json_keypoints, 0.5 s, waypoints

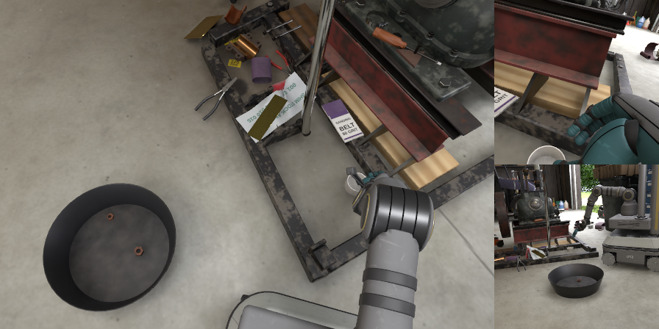R 613 -53 162, 43 31 -85, 59 -81 0, 29, tips 13 19 104, 17 60 106, 4 60 105. Camera 90 177 1084, 46 10 -88, 26 -97 2
{"arm": {"points": [561.9, -90.7, 263.5, 599.0, -33.6, 161.7, 627.9, -73.1, 161.8], "thumb": [12.8, 18.8, 104.2], "index": [17.3, 60.4, 105.6], "middle": [3.9, 60.3, 105.4]}}

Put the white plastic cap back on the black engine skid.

{"done": true}
